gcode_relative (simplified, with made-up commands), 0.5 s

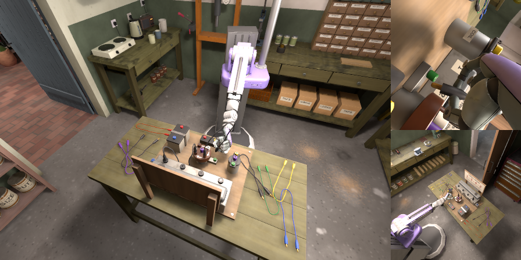R 704 -148 942, 61 -75 -25, 74 65 -16, 0, tips 19 34 105, 22 59 104, 7 33 70, -8 29 64, -17 31 56. Base. Camera 1339 -176 1762, -69 -9 -72, -11 99 -2

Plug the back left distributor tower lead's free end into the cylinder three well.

G91 G1 X-0.1 Y-16.4 Z37.3 A13.2 B10.7 C11.4 S0.2
M100 (thumb) 1.1 0.9 0.1
M100 (ring) -0.8 -0.2 -1.2
